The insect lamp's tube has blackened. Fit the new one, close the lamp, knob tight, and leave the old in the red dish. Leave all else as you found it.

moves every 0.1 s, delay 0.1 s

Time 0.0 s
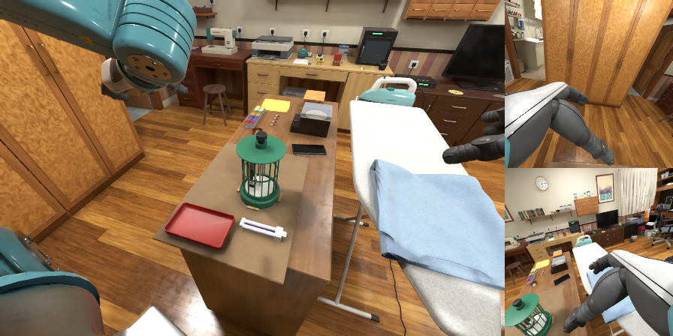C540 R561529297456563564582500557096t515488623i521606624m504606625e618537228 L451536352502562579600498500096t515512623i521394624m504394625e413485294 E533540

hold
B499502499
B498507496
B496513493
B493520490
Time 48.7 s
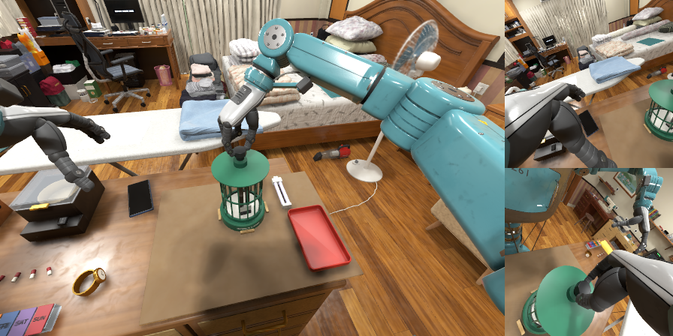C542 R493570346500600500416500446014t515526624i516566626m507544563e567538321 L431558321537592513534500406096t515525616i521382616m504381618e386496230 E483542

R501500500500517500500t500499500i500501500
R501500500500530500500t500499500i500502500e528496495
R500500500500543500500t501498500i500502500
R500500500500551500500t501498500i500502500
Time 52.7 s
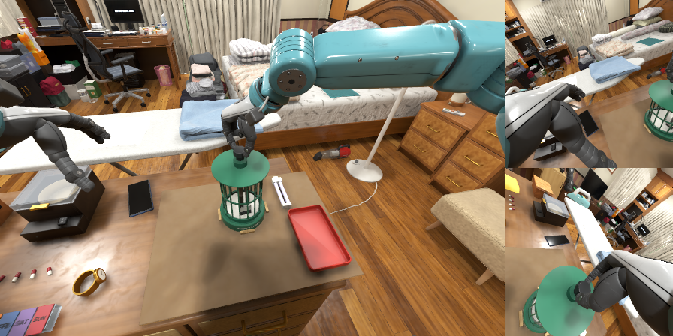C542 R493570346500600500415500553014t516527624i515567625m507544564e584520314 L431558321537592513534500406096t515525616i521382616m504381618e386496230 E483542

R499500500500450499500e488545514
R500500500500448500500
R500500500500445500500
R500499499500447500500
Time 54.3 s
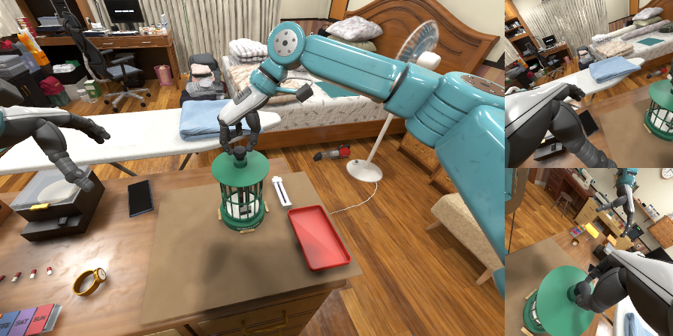C542 R493570346501600500400501492018t515524624i515569625m507545563e580534318 L431558321537592513534500406096t515525616i521382616m504381618e386496230 E483542

R500499499500550501500i500503500
R499500499500549501500
R499500500500551500500t500499500m500499502
R499499501500552500500t499499500m500499506
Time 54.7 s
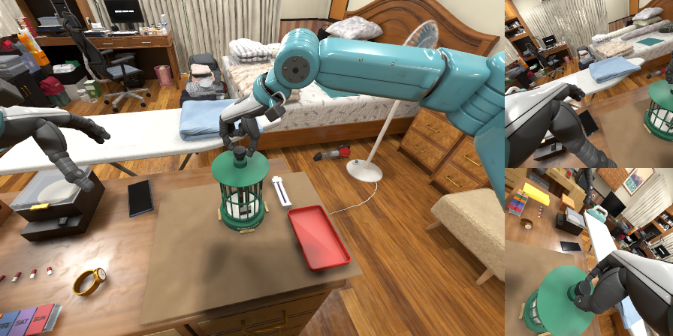C542 R493570346501600500420500560022t516522624i515572625m507545563e582525316 L431558321537592513534500406096t515525616i521382616m504381618e386496230 E483542

R499499501500555501500m499500507
R500500501500558501500m499500506
R500500500500559500500m500500506
R499500500500560499500m500499504e445490503
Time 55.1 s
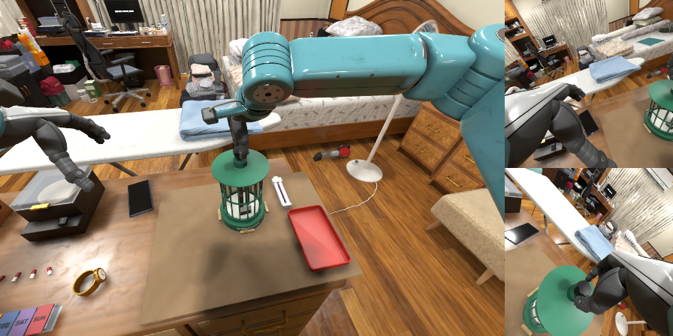C542 R493570346499600500488500599023t515521624i515573625m506544570e567520318 L431558321537592513535500406096t515525616i521382616m504381618e386496230 E483542

R499500499500560499500m500499503e442477494
R500500499500559499500m500500502e441468485
R500499500500559499500e445479484
R500499500501554500500e453492487
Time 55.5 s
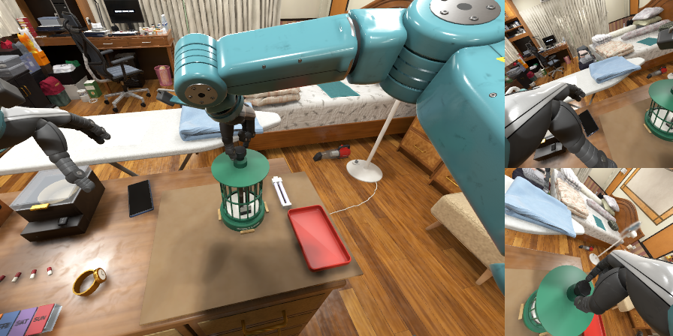C542 R493570346500600500567500574022t515521624i515573625m506543574e544510314 L431558321537592513535500406096t515525616i521382616m504381618e386496230 E483542

R500500500501533500500
R500500500500512500500
hold
hold
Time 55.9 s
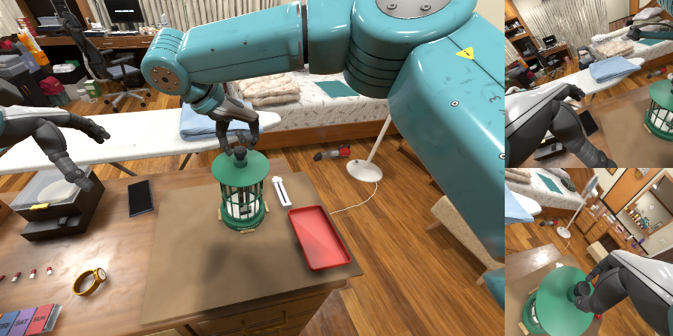C542 R493570346500600500591500541022t515521624i515573625m506543574e537511312 L431558321537592513534500406096t515525616i521382616m504381618e386496230 E483542

R499500500500498500500t500502500i500496500
Rt500504500i500495500
R500500500500498500500i500495500e501496498
R500500500500497500500t500504500i500494500
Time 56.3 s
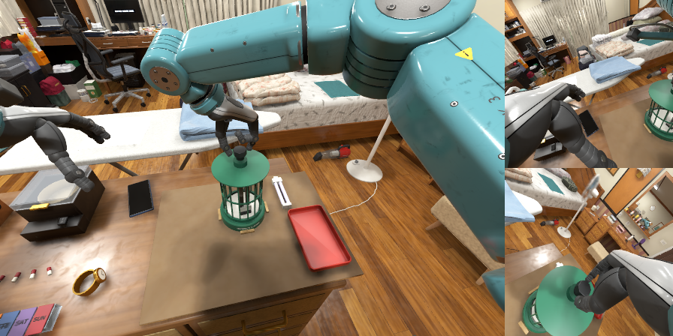C542 R493570346500600500590500543018t515523624i515569626m506543574e537510312 L431558321537592513534500406096t515525616i521382616m504381618e386496230 E483542

R500500500500495500500t500503500i500494500
R500500500500492500500t500503501i500499500
R500500500500484500500t500502500i501495499
R499500500500476500500t500508498i502489497m500500498
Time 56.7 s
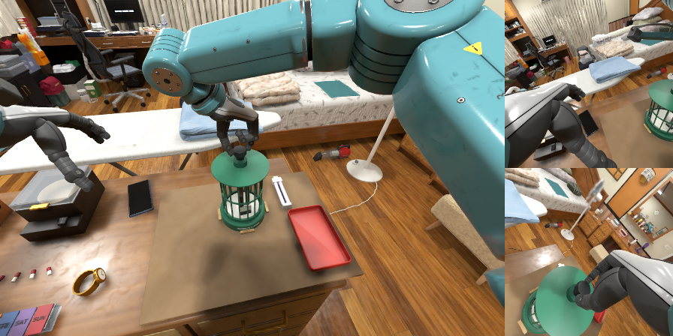C542 R493570346500600500586500552016t516525625i515568626m506544574e540508312 L431558321537592513534500406096t515525616i521382616m504381618e386496230 E483542

R500500500500468500500t500514496i502483495m500500497
R500500500500464500500t500514496i502483495e530491501
R500500500500462500500t500515496i502482495m500500497
R500500500500465500500m500500497
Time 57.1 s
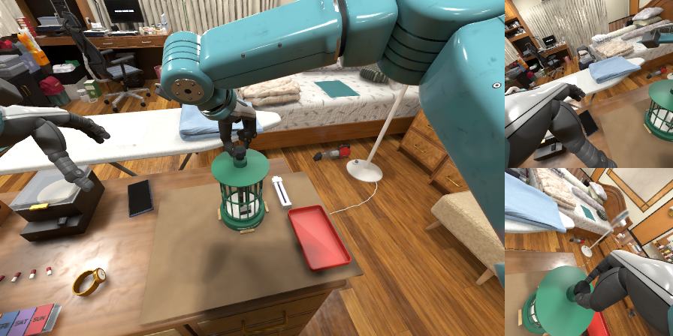C542 R493570346500600500553499585014t515526624i515566625m507544572e551506313 L431558321537592513534500406096t515525616i521382616m504381618e386496230 E483542

R500500499500477501500i503483495m500500497
Rm500500497
hold
Rm500500497
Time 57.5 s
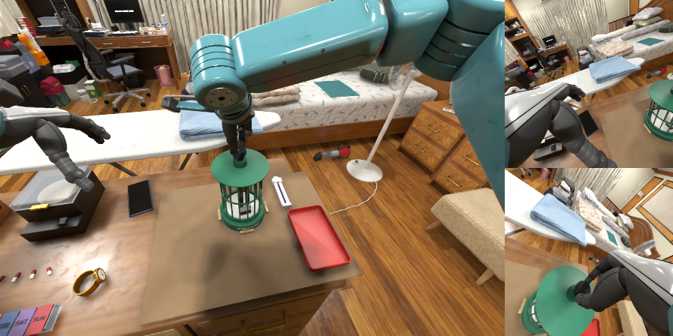C542 R493570346500600501528499596014t515526624i515566626m507544568e557506313 L431558321537592513534500406096t515525616i521382616m504381618e386496230 E483542

hold
R500498500t502515496m500500497
R500496500
R500495499
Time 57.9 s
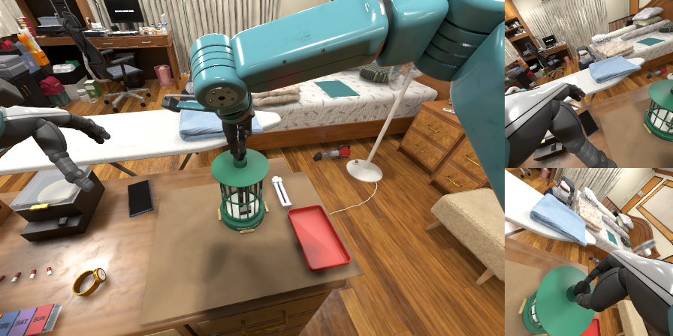C542 R493570346500600501528500596014t515526624i515566626m507544565e557506313 L431558321537592513534500406096t515525616i521382616m504381618e386496230 E483542

R500495500m500501498
R500495500
R500495500
R500497500
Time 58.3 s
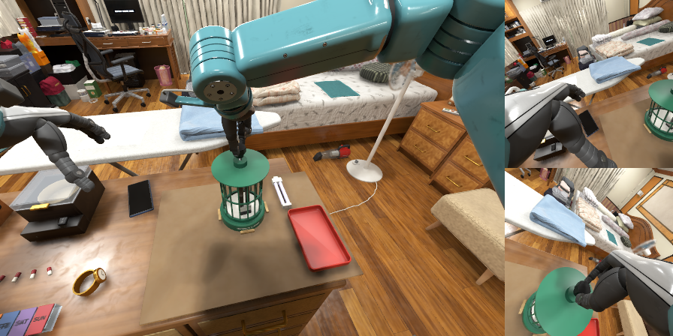C542 R493568346500600501528500596014t515526624i515566626m507545563e557505313 L431558321537592513534500406096t515525616i521382616m504381618e386496230 E483542

hold
hold
R499498498500497500500 L497502497
R497495496500492499500 L493505493
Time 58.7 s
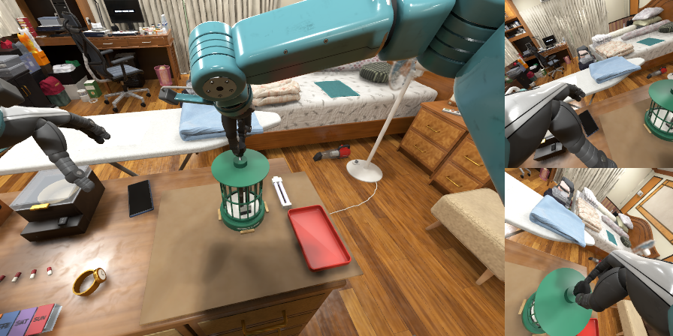C542 R493567346500600500528500596014t515526624i515566626m507545563e558505313 L431558321537592513534500406096t515525616i521382616m504381618e385496230 E483542

R492494489500480500500e511497498 L487509487
R487495482499467500500e519498498 L482512482
R484497476499457500500e524501499 L480514479
R482498473500451500500 L479514478
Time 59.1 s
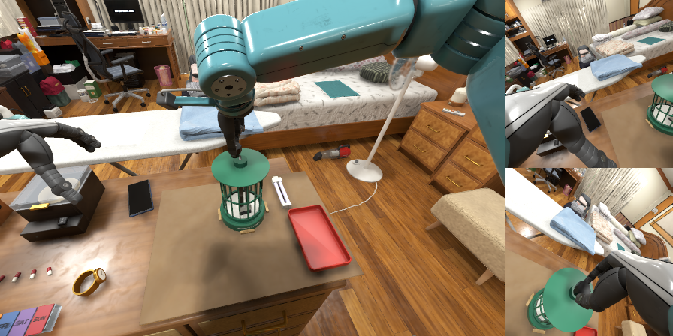C542 R489565340500600500493500600014t515526624i515566626m507545563e564504312 L425562315537592513535500406096t515525616i521382616m504381618e380501222 E483542

R481499471500449501500 L479515478
R481499471500449500500 L479516478
R481499472499448500500e512516505 L478515478
R481501472499450500500e505518507 L478515478
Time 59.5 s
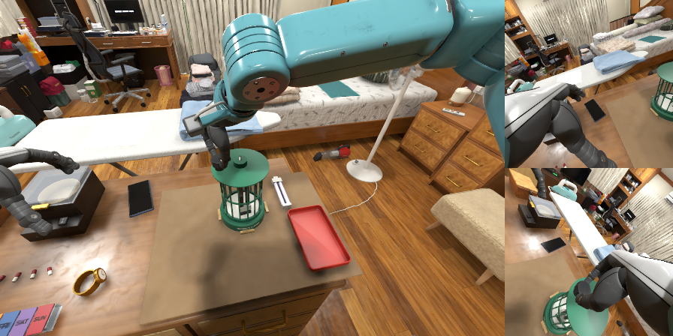C542 R481565328501600501428500569014t515526624i515566626m507545563e572510314 L416569306537592514535500406096t515525616i521382616m504381618e373512210 E483542

R483509475499458501500e498521509 L478515478
R485520478499467501500e493523510 L479515479
R488535483500480500500e490521509 L479515478
R490547487500492500500e488521509 L479515478
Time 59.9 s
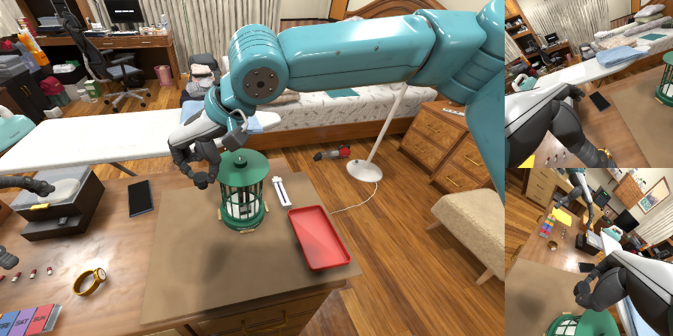C542 R474570318500600500402500520014t515526624i515566626m507545563e570518318 L407575296537592514535500406096t515525616i521382616m504381618e369531197 E483542

R492554488e488522508 L479515478
R493556488 L479516479e512575482
R493556489 L479516479e516557482
R493554489 L478515478
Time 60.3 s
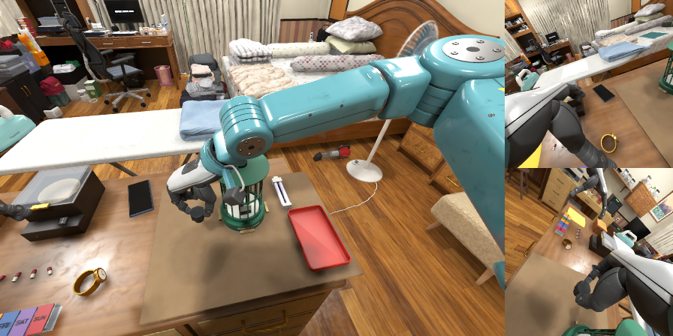C542 R471592313500600500401500516014t515526624i515566626m507545563e564529321 L399581287537592514534500406096t515525616i521382616m504381618e374561189 E483542

R493553489 L478515478
R494549491 L480514480
R496539493 L485511484
R498530496 L491507490
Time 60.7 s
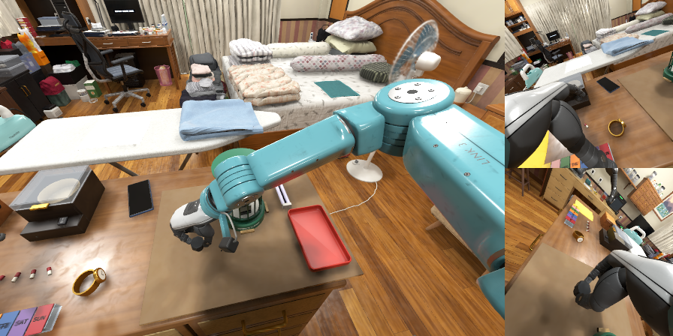C542 R468614309500600500401500517014t515526624i515566626m507545563e559543322 L390587278537592514535500406096t515525616i521382616m504381618e381573182 E483542

R499522499 L495503495
R500516500t502516495
R500511500
R500507500
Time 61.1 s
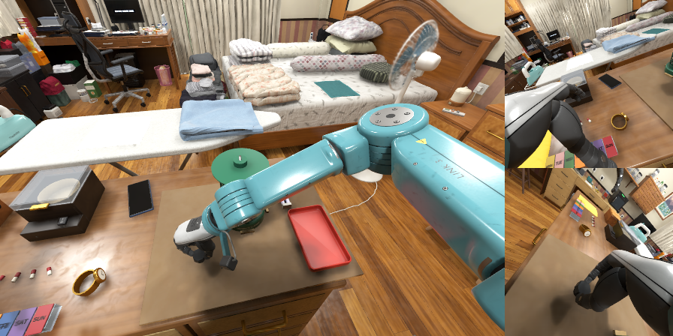C542 R467622308500600500401500517014t516526624i515566626m507545563e558549322 L388588276537592513535500406096t515525616i521382616m504381618e382574181 E483542

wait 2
R500500500
hold
Rt502512497i502488497
R500500500500499500500t500504499i500496499
Rt500499500i500501500
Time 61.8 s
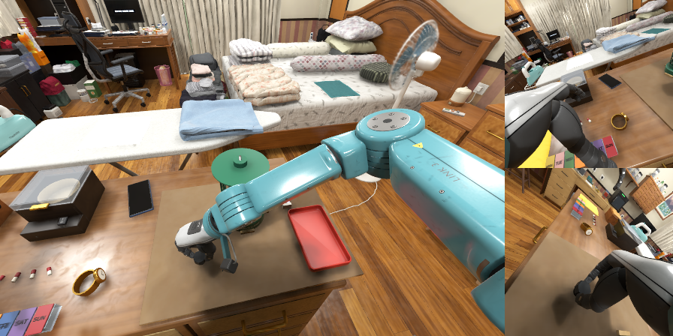C542 R467624308500600500401500516015t516526624i516566626m507545563e558550321 L388588277537592513535500406096t515525616i521382616m504381618e382574181 E483542

R500500500500499500500t500499500i500501500
R500499500500499500500t500498500i500502500
R500497500t500498500i500502500 L501500501
R500493500t500494500i500507500m500500502e499491501 L503499502
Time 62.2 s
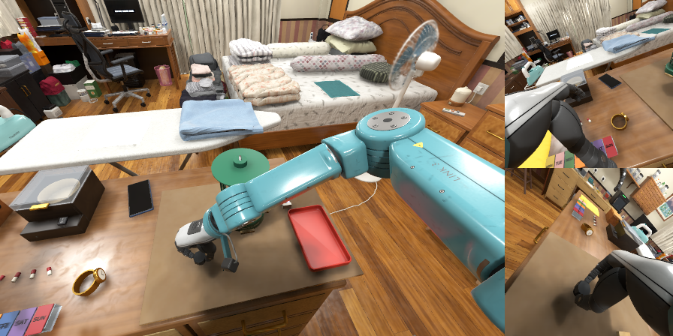C542 R467623308500600500401500515018t516524624i515569626m507545563e557549322 L388588277537592513535500406096t515525616i521382616m504381618e382574181 E483542

R500485500t499489500i500511499m500499506 L508498506
R500476500501499500500t499489500i500511499m500498507 L514498511
R502467502504498500500t500493500i500507500m500499507 L520498517
R504460504506496500500t500497500m500500506 L525496520
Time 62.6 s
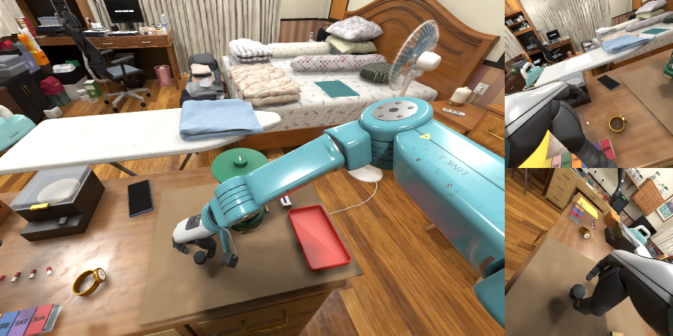C542 R467616308500600501401500514033t515514624i515580625m507543569e558542322 L392588280537592513535500406096t515525616i521382616m504381618e378570184 E483542

R505454506510493500500e509463498 L526495521
R507452507512491499500e507459495 L526496521
R506459506511492499500e507464494 L521497517
R505468504509494500500m499500501 L518497514501501500500e489465514
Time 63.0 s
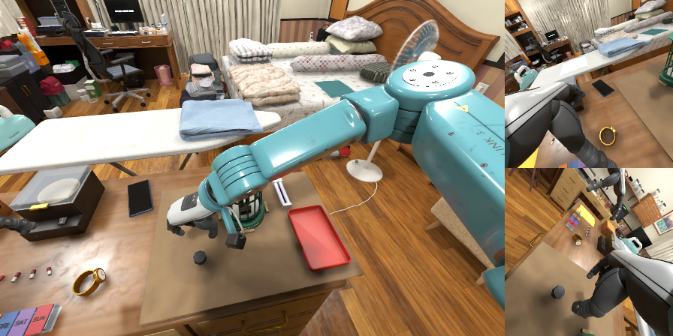C542 R470597311499599516400499504036t515512624i515581626m507544573e562527320 L403586289536592513534499406096t515525616i521382616m504381618e371555192 E483542

R504473503508495500500 L514498511e494481515
R504472505508494500500 L513498512e498509519
R506463507511493500500 L518496515500499499500e502536529
R509457509512492500500 L524493519
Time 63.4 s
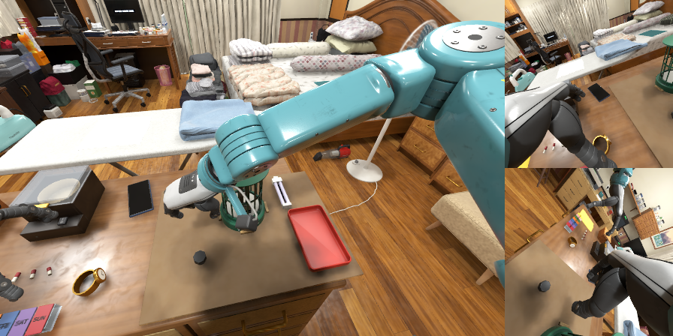C542 R472584313497596528400498495036t515512624i515581626m506543574e566517318 L409585294537592513534500406096t515525616i521382616m504381618e370557200 E483542

R514462516511493499500 L526489520500500500500
R520473524508494499500 L525486520
R526487534504497500500 L524484519
R530496540 L524484518
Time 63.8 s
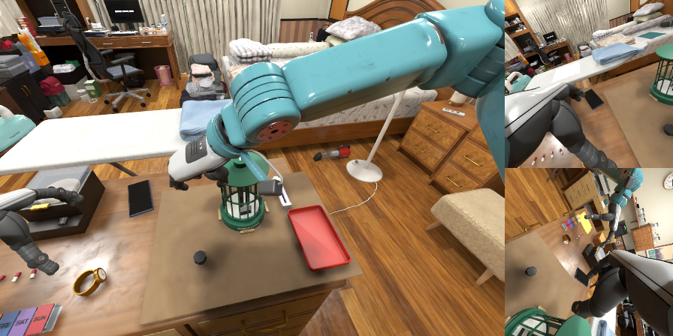C542 R478570322494591541401500485036t515512624i515581626m506543574e577513314 L420581302537592513534500406096t515525616i521382616m504381618e374569220 E483542

R532501541 L523484518
R529502538e525510494 L523484518
R522502529e517506495 L523485518
R514501519e510504497 L521486516
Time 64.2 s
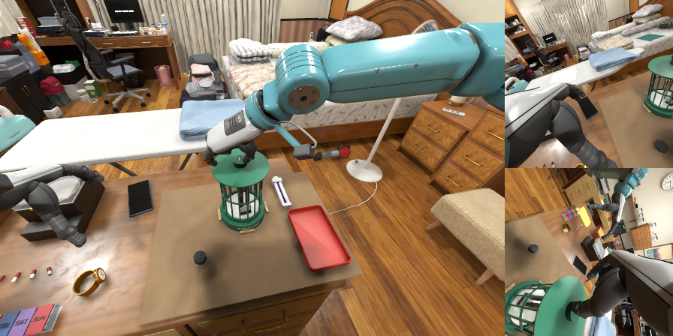C542 R491570338494591541401500485036t515512624i515581626m506543574e588517312 L429574310537592513535500406096t515525616i521382616m504381618e379570237 E483542

R507500508e504503499 L515489512
R502500502e500501500 L510493508
Re500500500
L501499501
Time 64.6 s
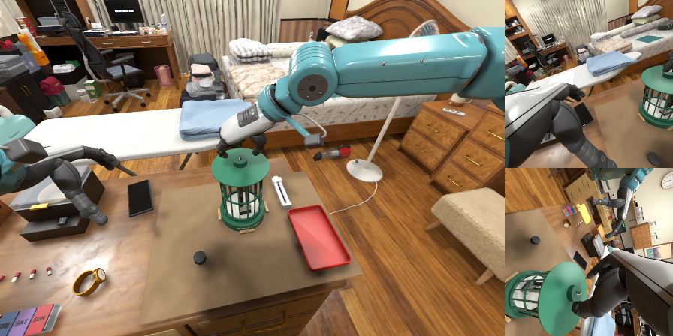C542 R493570341494591541401500485036t515512624i515581626m506543574e589518311 L435570314537592513534500406096t515525616i521382616m504381618e382569245 E483542

hold
hold
R500503501t500504501i500497500
R499506503t500505501i500495500
R499511505t500505500
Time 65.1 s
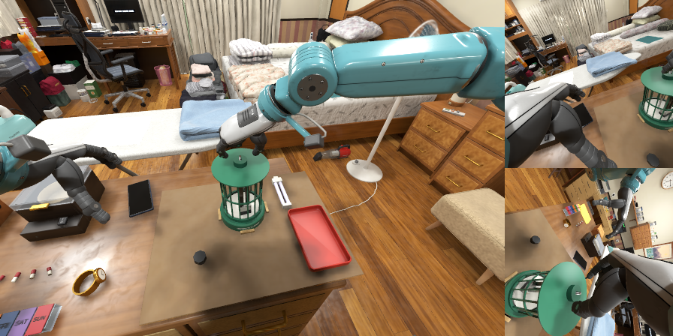C542 R493571342494591541401500485033t515514625i515580626m506543574e589519312 L435569314537592513534500406096t515525616i521382616m504381618e382569245 E483542

R499515507t500504500i500495500
R499516507t500504500i500494500
R499513506t500504500i500494500
R500508503500501500500t500505500i500494500
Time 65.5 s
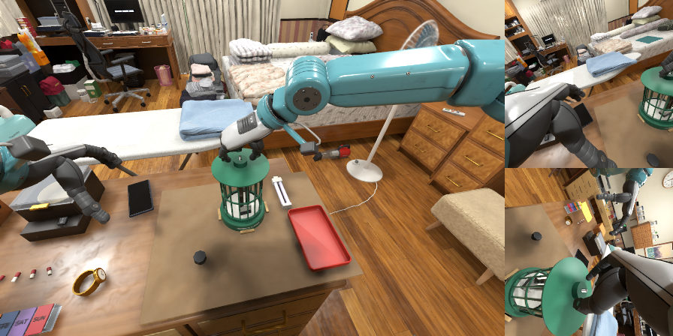C542 R493577344494591541401500485025t515519625i515574626m506543574e588522313 L435569314537592513534500406096t515525616i521382616m504381618e382569245 E483542

R500503502t500505500i500494500
Rt500505500i500494500
Rt500505500i500493500
Rt500502499i500497499
